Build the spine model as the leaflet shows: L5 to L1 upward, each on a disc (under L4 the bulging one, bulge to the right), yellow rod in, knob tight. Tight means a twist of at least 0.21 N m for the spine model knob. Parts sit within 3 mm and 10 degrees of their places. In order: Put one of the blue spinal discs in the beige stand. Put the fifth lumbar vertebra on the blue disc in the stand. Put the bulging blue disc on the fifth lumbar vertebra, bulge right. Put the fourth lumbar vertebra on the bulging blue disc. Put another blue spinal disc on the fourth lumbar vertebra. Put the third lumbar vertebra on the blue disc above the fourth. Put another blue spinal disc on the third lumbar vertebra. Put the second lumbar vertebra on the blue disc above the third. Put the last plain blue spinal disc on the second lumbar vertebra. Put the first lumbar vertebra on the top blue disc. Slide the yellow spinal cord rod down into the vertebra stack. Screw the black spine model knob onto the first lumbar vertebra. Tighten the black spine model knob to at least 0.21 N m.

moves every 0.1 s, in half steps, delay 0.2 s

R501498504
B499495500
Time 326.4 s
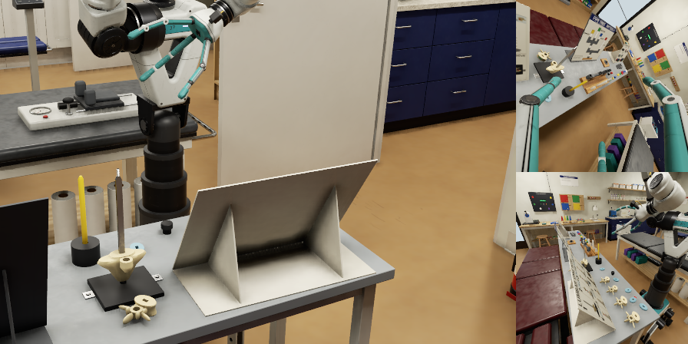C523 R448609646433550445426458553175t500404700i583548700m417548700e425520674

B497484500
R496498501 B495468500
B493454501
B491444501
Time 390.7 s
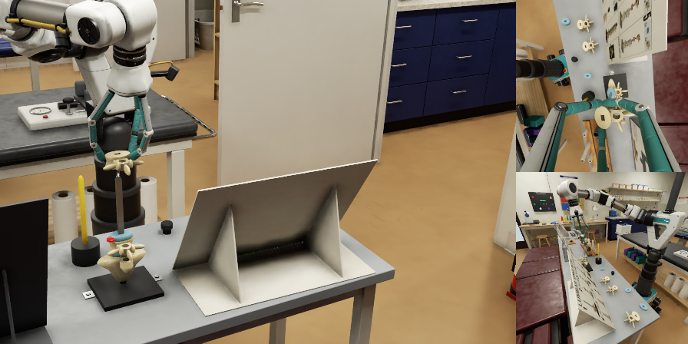C523 R445633580494598519482518403032t500495699i506505700m452528700e371567610

R501518504
R501524502
R501528502
R499530503
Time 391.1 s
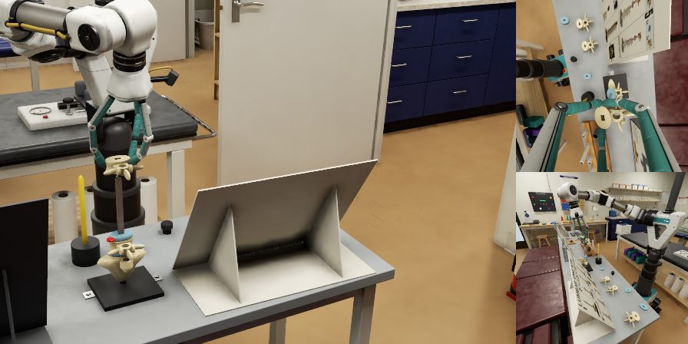C523 R445636580494598519482518403032t500495699i506505700m452528700e370569609

R500530504
R500534504
R500550504e502518493
R501570504
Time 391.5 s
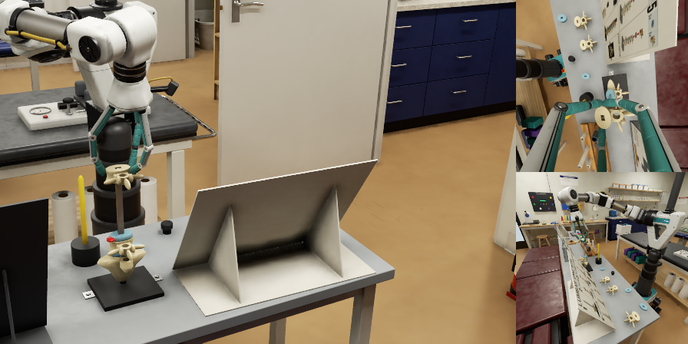C523 R445642580494598519482518403032t500495699i506505700m452528700e370571609

R501586502
R499596503
R499598503
R500594504
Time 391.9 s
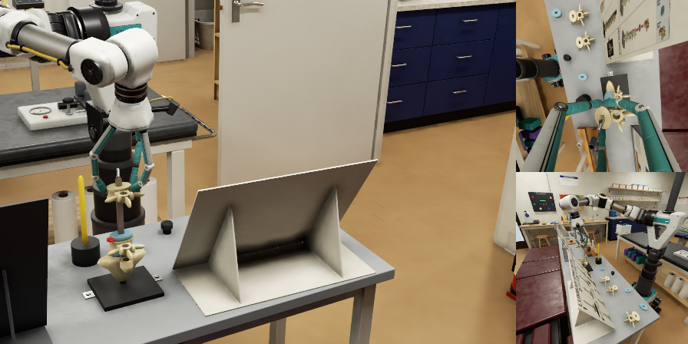C523 R445652580494598519482518403032t500495699i506505700m452528700e370574608

R500576504
R501558504
R501536504e503514497
R501522502
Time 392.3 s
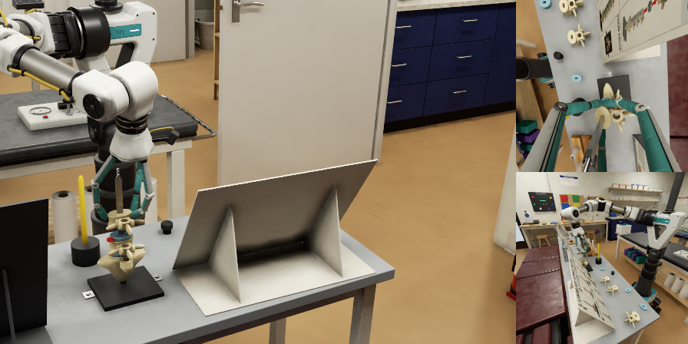C523 R445666580494598519482518403032t500495699i506505700m452528700e369580606

R500512504
hold
R500500504
hold
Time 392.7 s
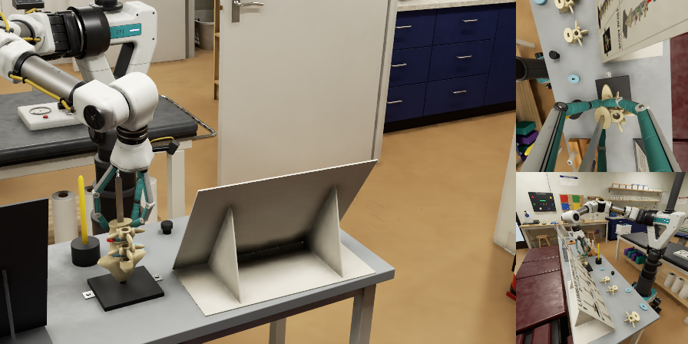C523 R445671580494598519482518403032t500495699i506505700m452528700e370582605

hold
Rt500496500i499500500m487507499
Rt500494500i500500501m487508499
Rt500493500i500499500m487508499
Rt500498500i500500499m492505500
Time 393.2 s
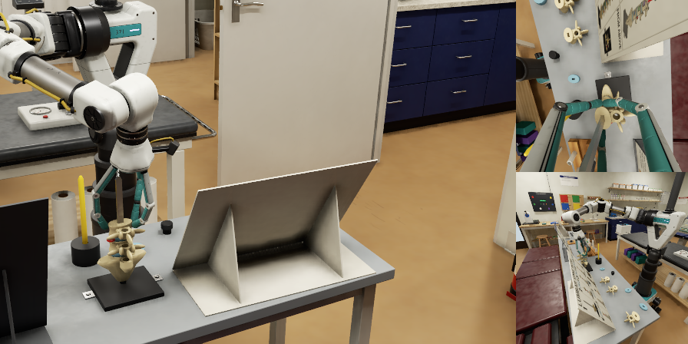C523 R445671580494598519482518403037t500494699i506505700m448530700e370582605

Rt500502500m499500501
Rt500504500m502499501
Ri499500500
Rm502499500
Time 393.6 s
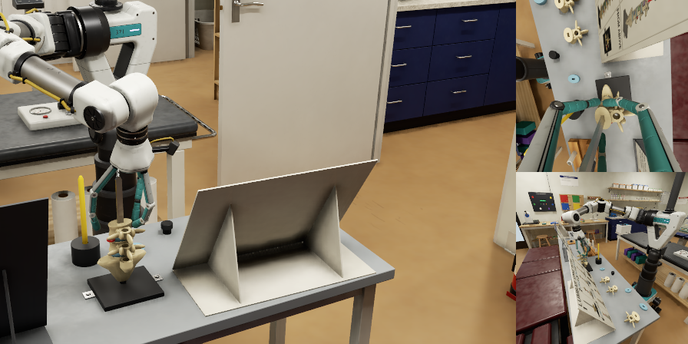C523 R445671580494598519482518403046t500491699i506505699m438536700e370582605

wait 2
R506492504
R512486504i499500500
R523474493497500499500
R536466483497500497500i501500500
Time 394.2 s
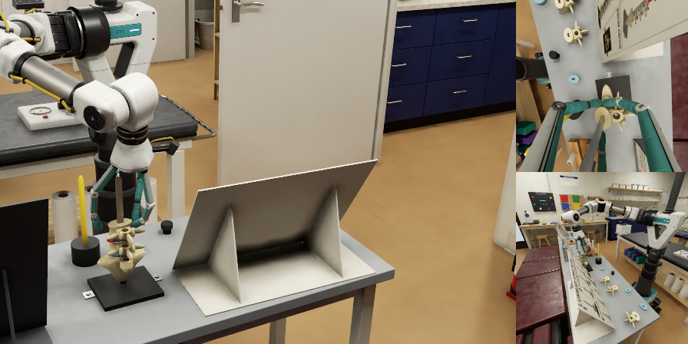C523 R445670580494598519482518403043t500493699i505505699m440535700e370582605

R561462487494498496500t500499500
R587466502493496492500i502500500
R611474531490494491500
R622482557487492488500e564486509
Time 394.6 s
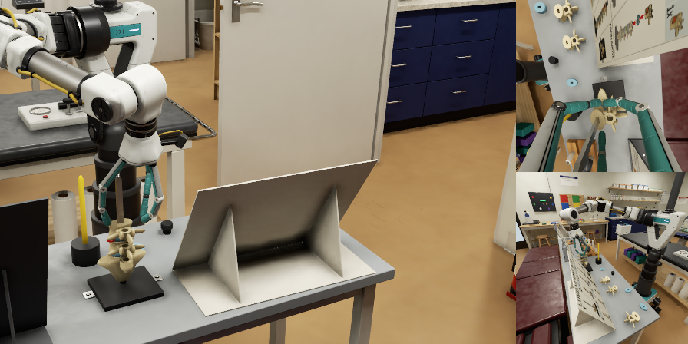C523 R451666578496598517483516403044t500492699i506505699m440535700e374581606

R619490584484492487500m499500499e554480511
R611494602483490485500e544474513
R600496618481490484500
R590500626480490482500
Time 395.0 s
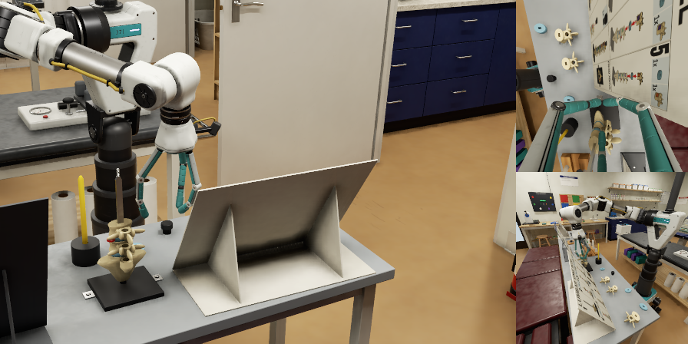C523 R470664586501599511487511401045t500492699i507505699m440535700e385578607

R582502633480490482500
R574506639480490482500
R569508643480488482500e541464523
R563512645478488483500
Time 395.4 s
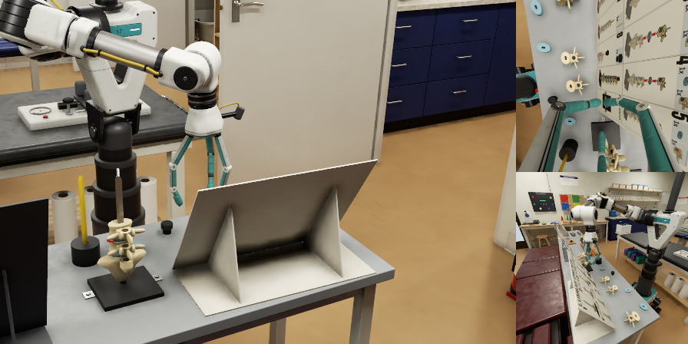C523 R485664604509600500493501400045t500492699i507505699m440535699e390574609

R560516646478488483500
R559520644476488484500
R556524643476488484500
R556528643476488484500e600462564
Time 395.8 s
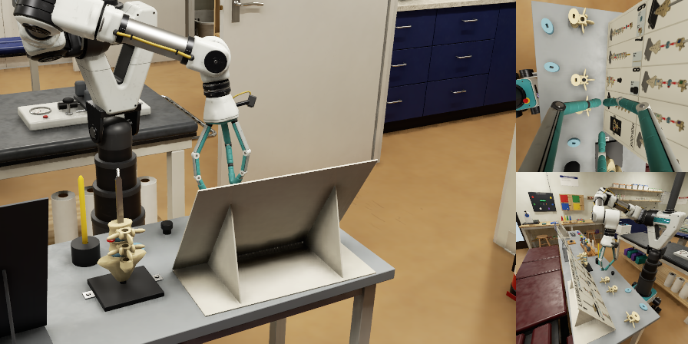C523 R497667628520597487500487401045t500492699i507505699m440535699e402566616

R556534643476488484500e612466576
R558538643477488485500e621472590
R558544641477490485500e628484600
R559546638478490487500e628492611
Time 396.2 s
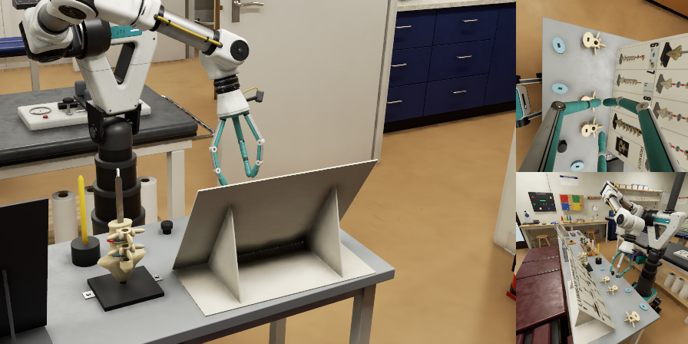C523 R506671647528593478504476403045t500492699i507505699m440535699e414561624

R558550636480490487500
R560554636480490488500
R559558634480492488500e613566597
R559562629483492490500e605606577
